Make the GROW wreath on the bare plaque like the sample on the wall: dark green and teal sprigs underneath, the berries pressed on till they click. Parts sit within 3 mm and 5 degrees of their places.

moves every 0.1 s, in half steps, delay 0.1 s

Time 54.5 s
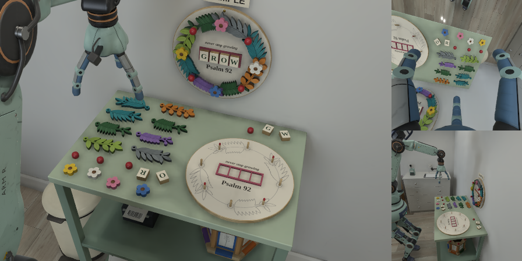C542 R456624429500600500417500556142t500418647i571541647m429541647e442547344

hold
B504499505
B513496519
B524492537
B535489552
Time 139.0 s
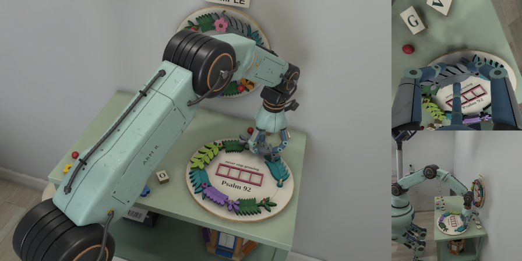C542 R558691447500600500507500400046t500468646i527515645m474516646e505587392

R500512500
R500514500
R500510500
hold
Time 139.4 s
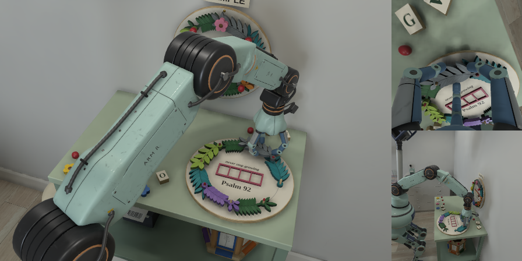C542 R558693447500600500507500400046t500468646i527515645m473515646e506588392

hold
Rt500504499i494497498m506497498
Rt500501500i498499500m502499500
Rt500499500i501501500m499501500
Rt500497500i503502500m497502500
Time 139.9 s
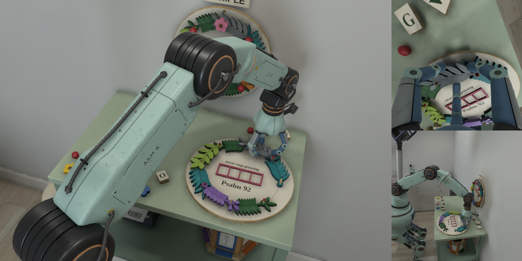C542 R558693447500600500507500400047t500468646i527515646m473515646e506588392

Rt500495500i504502500m496502500
Rt500482500i515509500m484509500
Rt500471500i524514501m475514500
Rt500465500i531518501m468519500
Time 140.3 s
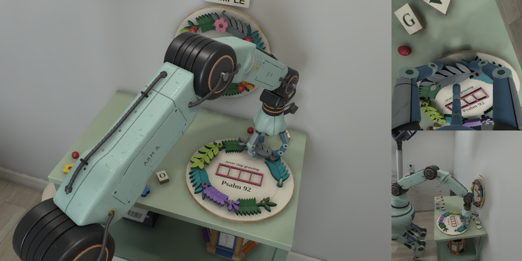C542 R558693447500600500507500400067t500457646i535520646m464520646e506588392

Rt500468500i530517501m472516501
Rt500479500i521512500
Rt500491500m489506499
Rt500497500i504502499
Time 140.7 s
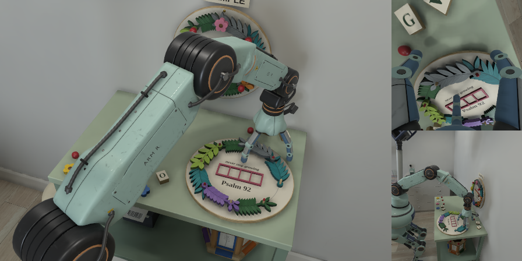C542 R558693447500600500507500400142t500419647i569540647m432539647e506588392

hold
hold
hold
hold
hold
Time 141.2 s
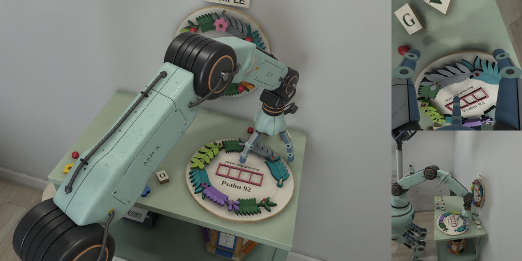C542 R558693447500600500507500400142t500418647i571541647m429540647e506588392

hold
R500496500500498500500
R497482501500496500500
R494468503500492500500
R479470509499470502500
R464480514497448501500
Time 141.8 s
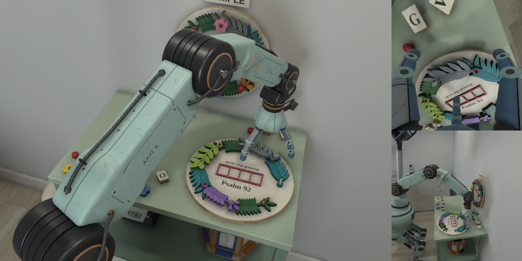C542 R558690448500600500511500401142t500418647i571541647m429540647e505586392

R455488518500436500500
R453492519500432500500
R454492520500430500500
R454496520500430500500
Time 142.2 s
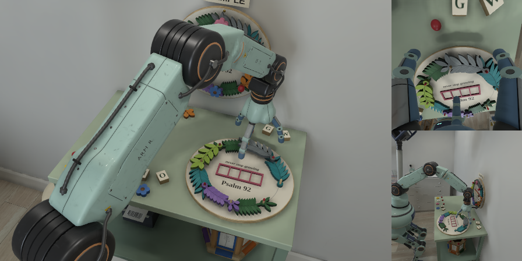C542 R549686451500600500554500416142t500418647i571541647m429540647e499582393

R452496521499430502500
R453496522499432502500
R454498520500432500500
R454500520500430500500
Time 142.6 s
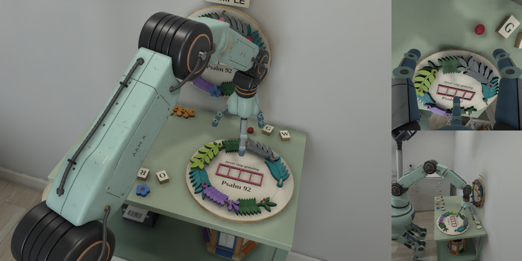C542 R538685456500600500589500455142t500418647i571541647m429540647e494580394

R453500522500430500500
R453500522500430500500
R454500520499432502500
R453500522499432502500
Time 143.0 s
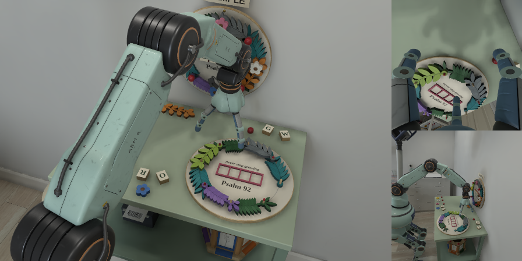C542 R528685461501600500600499508142t500418647i571541647m429540647e489578396

R453502522500430500500
R453502522500430500500
R453502522500430500500
R455502523500432500500
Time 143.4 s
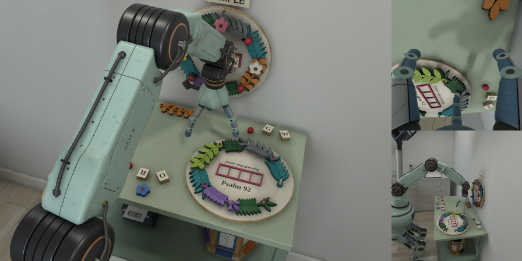C542 R517685465500600500582500557142t500418647i571541647m429540647e485578398

R455504523499432502500
R455504523499430502500
R454504525500430500500
R454506525500430500500
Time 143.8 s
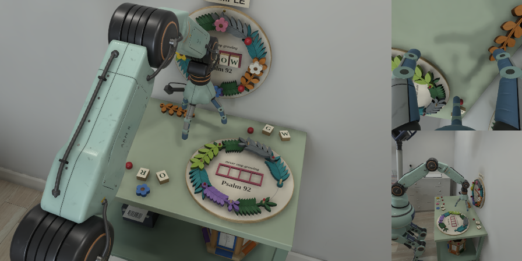C542 R507686470500600500542500591142t500418647i571541647m429540647e480579401

R454508525500430500500
R454508525500430500500
R456508526500432500500
R455510527499432502500
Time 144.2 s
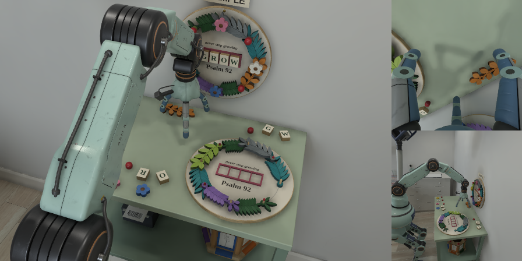C542 R497688476500600500489500599142t500418647i571541647m429540647e476581404

R458514529499434502500
R464516532500438500500
R474520527500454500500
R487522520502472501500
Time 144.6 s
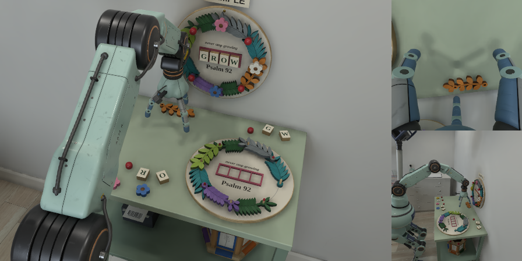C542 R488690482500600499442501582142t500418647i571541647m429540647e472586408

R496514511502488501500
R498504503
hold
R500500500
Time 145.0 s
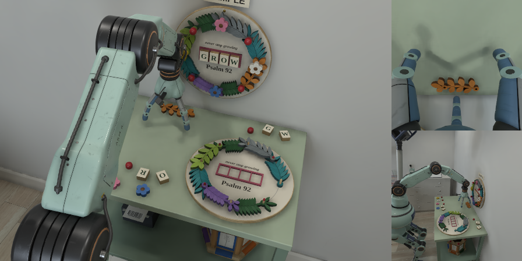C542 R486693485500600500432500573142t500418647i571541647m429540647e471589410

R501502503
R502510508
R503518515
R502522513
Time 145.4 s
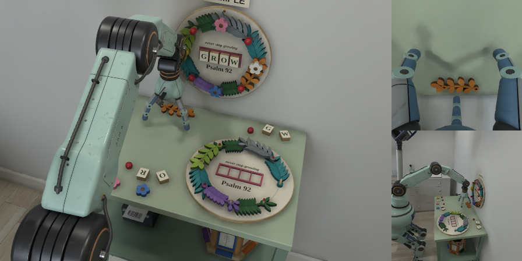C542 R486694486500600500432500574142t500418647i571541647m429540647e471590411

R500520504
R499510497
R498504492
R496500486
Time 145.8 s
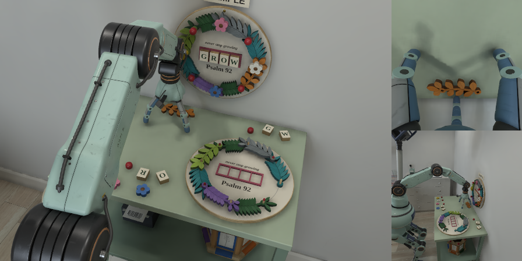C542 R486698487500600500432500574142t500418647i571541647m429540647e472593412

R493500480
R492500477
R491500475
R491500475
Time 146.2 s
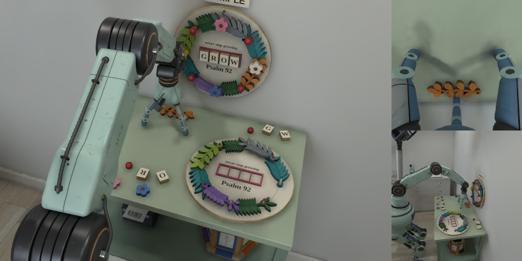C542 R485698483500600500432500574142t500418647i571541647m429541646e471589410

R494500478
R495500484
R496498491
R499496497
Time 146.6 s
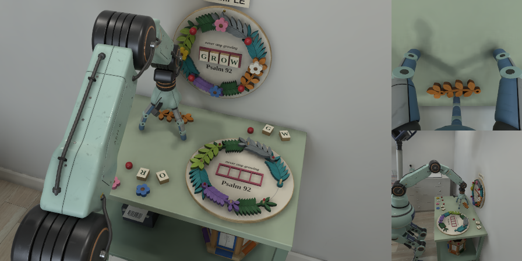C542 R484698478500600500432500574142t500418647i571541647m429541646e470585408

R500492500
R501482503
R502476505
R501484503
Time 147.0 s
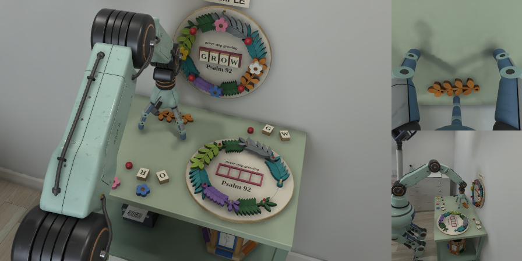C542 R483696478500600500432500574142t500418647i571541647m429541646e470584407

R500496500
hold
hold
R501498503500502500500t500506500i494497500m506497500
R500498504t500512500i489494500m511494500
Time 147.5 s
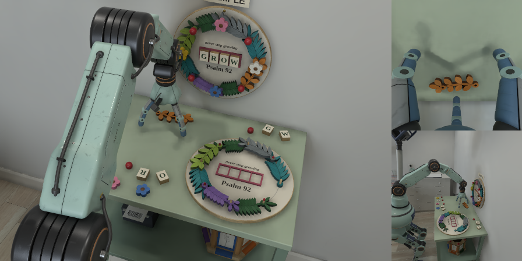C542 R483694478500600500433500574142t500418647i571541647m429541646e470583407

R499498506500504500500t500512500m511494500
R499496506t500509500i490495500m510495500
R501496507500504500500t500506500i490495500m510495500
R502496505500504500500t500505500i490494500m510494500
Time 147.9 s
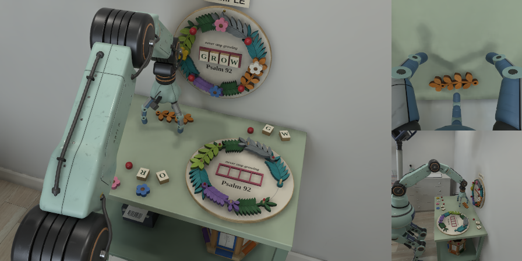C542 R483693480500600500434500576119t500432647i558534647m442534647e470584407

R500498504500504500500t500505500i490494500m510494500
R499496506t500507500i490494500m510494500
R498496508500504500500t500508500i490494500m510494500
R500498509500506500500t500508500i490494500m510494500
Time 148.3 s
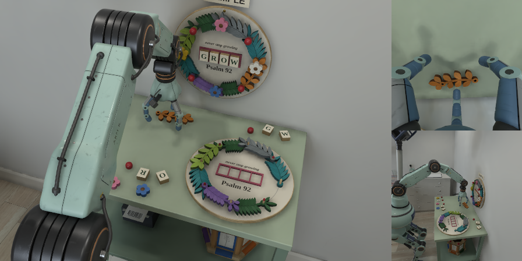C542 R483693481500600500437500577096t500439647i546527647m454527647e470585408

R500500512500506500500t500508500i490494500m510494500
R499498513500508500500t500509500i491495500m505497500
R497498514500508500500t500509500i495497500m505498500
R498498515501508498500t500509500i497498500m504498500
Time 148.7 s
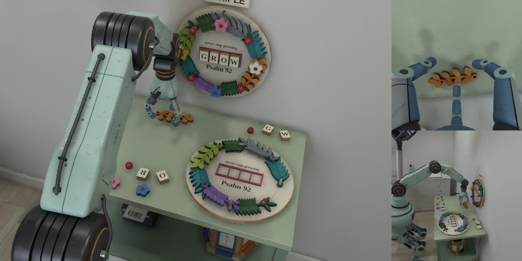C542 R483692484500600500441500581073t500449647i535520647m463521647e470586409

R498500515500510500500t500507500m501500500
R498500515500510500500t500506499i491495498m509494498
R499500513500508500500t500505500i499500500m501499500
R499498513500508500500t500508498i491495498m509494498
